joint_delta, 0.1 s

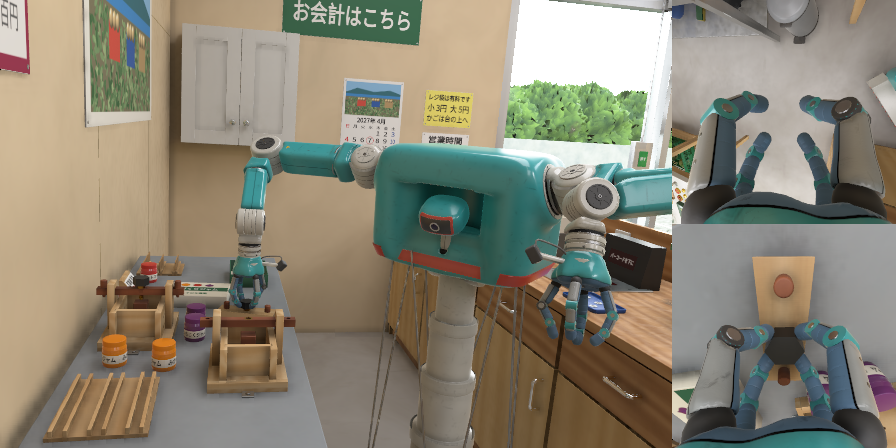R joints 45 89 -75 118 76 -59 55, 329 -433 840, 1 -1 -100, 98 -18 1, 32, tips 0 -22 124, 23 0 124, 0 23 124, -22 0 124. L joints 61 95 -61 129 -108 72 -30, 421 408 1029, 40 13 -91, 11 -99 -9, 44, tips 0 29 123, 29 0 123, 0 -29 123, -29 0 123. Torso joints 481. Base. Camera 1294 633 1332, -76 -62 -19, -64 77 6

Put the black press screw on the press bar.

R500503501503501500499482t500522487i470500481m500469481r531500480 L500500500500500500500501i500500500m500500500r500500500 B500500500
